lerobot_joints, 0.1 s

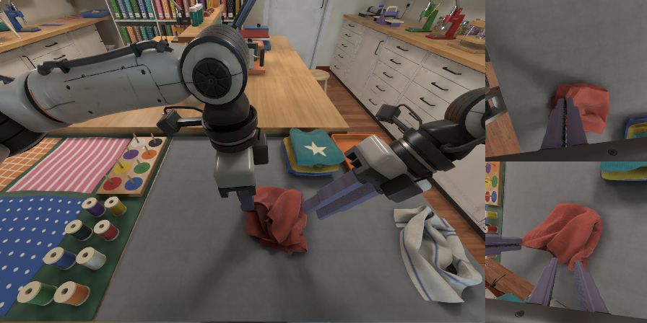R joints 114 72 -110 130 -61 61 51, 335 -148 928, -1 55 -83, 0 -83 -55, 31. L joints 93 18 -78 111 97 -94 5, 347 -10 938, 0 -14 -99, 100 1 0, 4. Torso joints 286. Base. Head 0 46. Camera 151 0 1257, 70 0 -72, 0 -100 0
{"right_j1.pos": 114.4, "right_j2.pos": 72.0, "right_j3.pos": -109.6, "right_j4.pos": 130.2, "right_j5.pos": -61.5, "right_j6.pos": 61.1, "right_j7.pos": 50.7, "right_grip.pos": 24, "left_j1.pos": 93.3, "left_j2.pos": 18.1, "left_j3.pos": -77.5, "left_j4.pos": 111.4, "left_j5.pos": 97.3, "left_j6.pos": -93.6, "left_j7.pos": 4.9, "left_grip.pos": 3, "t1.pos": 286.4, "forward.pos": 0.0, "left.pos": 0.0, "turn_left.pos": 0.0, "pan.pos": -0.1, "tilt.pos": 45.7}

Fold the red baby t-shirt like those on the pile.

{"right_j1.pos": 112.8, "right_j2.pos": 74.5, "right_j3.pos": -109.6, "right_j4.pos": 129.6, "right_j5.pos": -59.8, "right_j6.pos": 60.1, "right_j7.pos": 46.7, "right_grip.pos": 24, "left_j1.pos": 94.0, "left_j2.pos": 17.2, "left_j3.pos": -77.1, "left_j4.pos": 110.0, "left_j5.pos": 97.9, "left_j6.pos": -94.1, "left_j7.pos": 4.5, "left_grip.pos": 5, "t1.pos": 286.4, "forward.pos": 0.1, "left.pos": 0.0, "turn_left.pos": 0.0, "pan.pos": -0.1, "tilt.pos": 45.8}
